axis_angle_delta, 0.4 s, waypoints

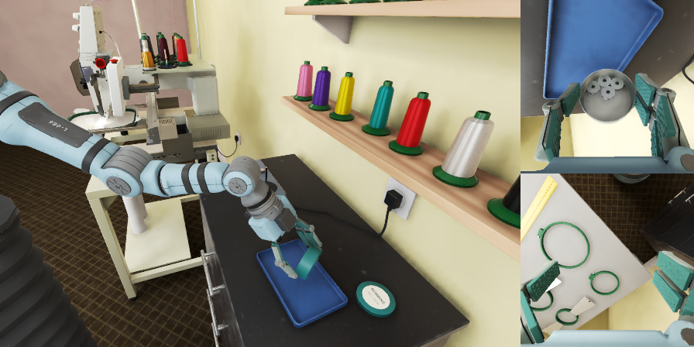R 553 -212 176, 0 0 -100, 0 100 0, 120. L 631 386 76, 54 13 -83, 23 92 30, 74. Camera 705 -21 530, -34 79 -52, 92 40 1

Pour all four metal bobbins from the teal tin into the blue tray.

right position: 0.0 0.0 0.0
left position: 2.0 -0.8 -1.0; rotation: -0.49 -0.71 0.50 9.4; gripper: 6.5
